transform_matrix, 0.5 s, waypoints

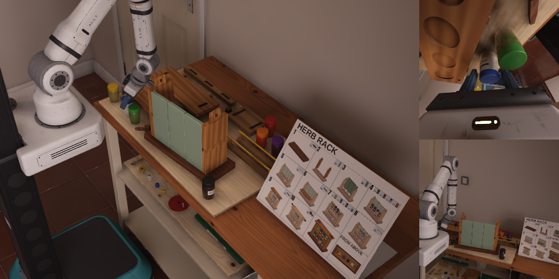R 358 96 68, -23 40 -89, -86 -51 0, 55. Base. Camera -419 -1443 1310, 46 61 -65, 80 -61 0
matrix: 0.450 -0.862 -0.234 0.358 -0.764 -0.508 0.398 0.096 -0.462 0.000 -0.887 0.068; gripper: 0.055
base: 0.000 0.000 0.000

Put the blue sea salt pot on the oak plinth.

matrix: 0.450 -0.862 -0.235 0.358 -0.764 -0.508 0.398 0.096 -0.463 0.000 -0.887 0.065; gripper: 0.004
